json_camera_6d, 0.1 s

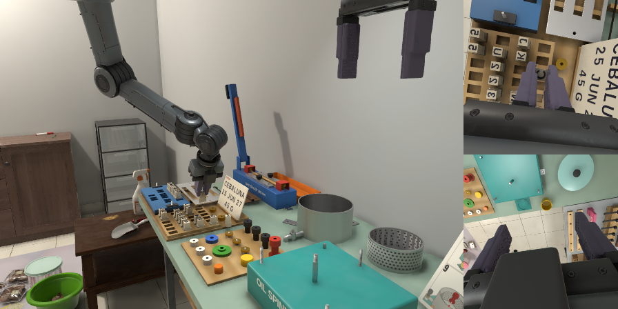R 191 -112 438, 2 97 23, 43 20 -88, 94. L -95 114 1060, -19 74 64, 91 -11 41, 16. Base. Camera 455, -2 -97 -23
{"right": {"position": [0.191, -0.112, 0.438], "rotation": [0.903, -0.117, 0.413, 0.429, 0.201, -0.881], "gripper": 0.094}, "left": {"position": [-0.095, 0.114, 1.060], "rotation": [-0.377, -0.658, 0.652, 0.906, -0.114, 0.408], "gripper": 0.016}, "base": [0.000, 0.000, 0.000]}

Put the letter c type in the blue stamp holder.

{"right": {"position": [0.190, -0.112, 0.438], "rotation": [0.903, -0.117, 0.413, 0.429, 0.200, -0.881], "gripper": 0.094}, "left": {"position": [-0.123, 0.106, 1.092], "rotation": [-0.377, -0.660, 0.650, 0.905, -0.114, 0.409], "gripper": 0.010}, "base": [0.000, 0.000, 0.000]}
